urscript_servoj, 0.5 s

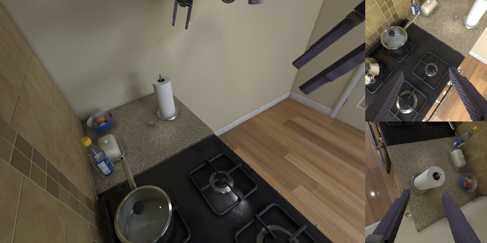R joints -31 26 58 126 75 -97 96, 212 -357 472, 48 30 -82, 84 -42 34, 56. L joints 2 85 -7 91 114 -62 125, 352 351 518, 37 -46 -81, -75 -66 3, 80. Torso joints 1041. Camera 681 495 685, -32 -67 -67, -85 51 -10
servoj([-0.5493, 0.4536, 1.0084, 2.1975, 1.3091, -1.6864, 1.6817]) # right
rq_move(76) # right
servoj([0.0292, 1.4769, -0.1308, 1.5949, 1.9976, -1.0861, 2.1866]) # left
rq_move(0) # left
set_torso([1.041])

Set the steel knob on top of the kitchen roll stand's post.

servoj([-0.4897, 0.4520, 0.9135, 2.1614, 1.2542, -1.6667, 1.5688]) # right
